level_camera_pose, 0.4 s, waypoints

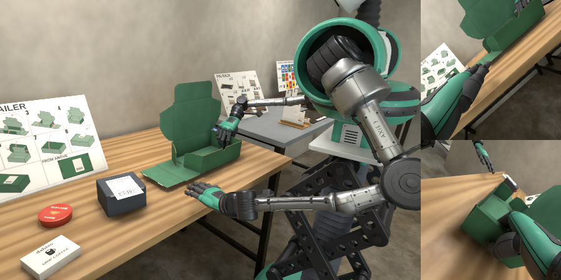R 108 490 1190, -12 98 -15, -51 -19 -84, 3, tips 17 39 124, 23 58 126, 5 56 125, -12 54 121, -26 54 109. L 33 527 729, -20 92 33, 51 38 -77, 29, tips 54 -105 74, 27 -144 97, 4 -153 102, -17 -145 97, -40 -123 85. Base. Camera 1308, 2 36 93, 100 -6 0
R527622548488598485449481416003t500500500i500500500m500500500r500500500l500500500 L508632432480592533551538423029t500500500i500500500m500500500r500500500l500500500 B500500500

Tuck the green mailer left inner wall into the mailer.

R527622548487598485449481416000t500539478i497476488m500491496r501493497l501498499 L509633431480592533551538423030t503501500i500501500
